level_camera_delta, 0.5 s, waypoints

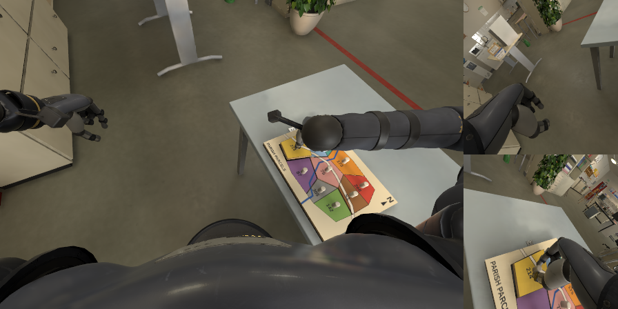R 214 493 305, 1 100 0, 48 0 88, 3, tips 16 33 124, 16 57 126, 6 44 67, -10 41 59, -21 41 53. L -337 383 273, 0 100 0, -14 0 -99, 12, tips 15 -27 124, 15 -66 126, 7 -43 74, -10 -40 66, -21 -39 59. Base. Head -6 62. Camera 546, 0 88 47, 100 0 0

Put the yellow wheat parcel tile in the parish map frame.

R500507501500497500497t501506499i501494498m500500500r500500500l500500500 L500499500500500500500t500499500i500500500m500500500r500500500l500500500 B500500499
